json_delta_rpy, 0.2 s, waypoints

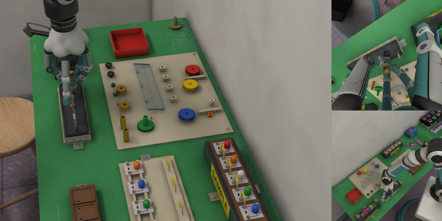R 435 97 81, 0 0 -100, 98 -21 0, 20, tips 0 -18 147, 98 -32 141, 11 15 147, -11 15 147, -98 -32 141. Base. Camera 64 -922 904, 41 63 -66, 85 -53 1

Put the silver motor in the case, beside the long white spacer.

{"arm": {"position": {"x": -0.1, "y": 0.9, "z": -4.9}, "grip": 0.04, "thumb": {"thumb_x": 0.0, "thumb_y": 4.6, "thumb_z": -2.3}, "index": {"index_x": 0.1, "index_y": 0.1, "index_z": -0.3}, "middle": {"middle_x": -2.6, "middle_y": -3.3, "middle_z": -2.2}, "ring": {"ring_x": 2.6, "ring_y": -3.9, "ring_z": -2.2}, "little": {"little_x": 0.1, "little_y": 0.0, "little_z": 0.1}}}
